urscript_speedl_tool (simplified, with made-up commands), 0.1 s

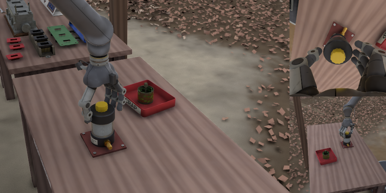R -130 684 1076, 0 100 0, 62 0 78, 99, tips 0 -63 176, 30 60 178, 0 60 178, -30 60 178. Base. Camera 821, 1 50 86, 100 -3 0

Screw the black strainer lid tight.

speedl(in_tool([0.002, 0.004, 0.000, -0.05, 0.00, -2.08]), a=5)
rq_move(89)
set_thumb([0.000, 0.000, 0.000])
set_index([0.000, 0.000, 0.000])
set_middle([0.000, 0.000, 0.000])
set_ring([0.000, 0.000, 0.000])
set_base([0.000, 0.000, 0.00])
